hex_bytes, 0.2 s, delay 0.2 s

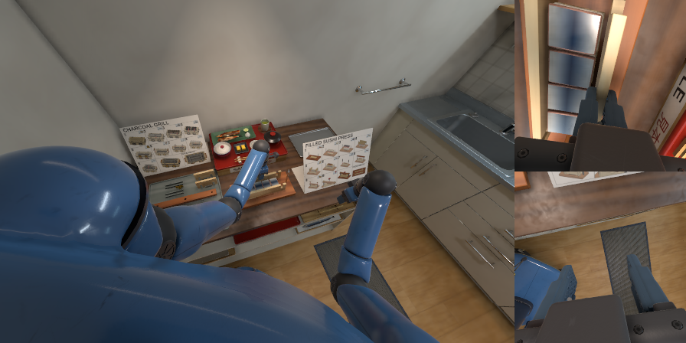R 376 633 328, 10 95 28, 95 -18 26, 64. L 17 781 534, 0 100 0, -30 0 95, 11. Base. Head 24 54. Camera 1703, 0 81 59, 100 0 0

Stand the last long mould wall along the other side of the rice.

80080080080080080050D8017F4803800800800FFF800800800800800
